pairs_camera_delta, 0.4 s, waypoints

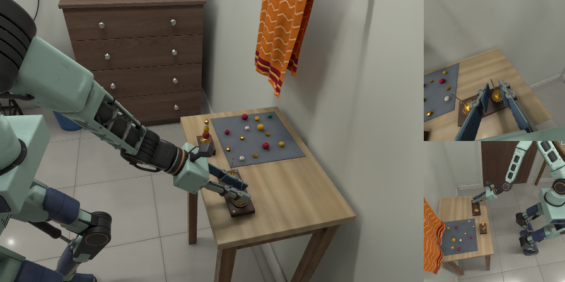R 72 124 772, 80 41 44, 10 64 -76, 27. Base. Camera 653, 5 -76 -65

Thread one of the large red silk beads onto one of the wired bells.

position x=-4 y=-7 z=-7 grip=+10 | base forward=+0 left=+0 turn_left=+0.0
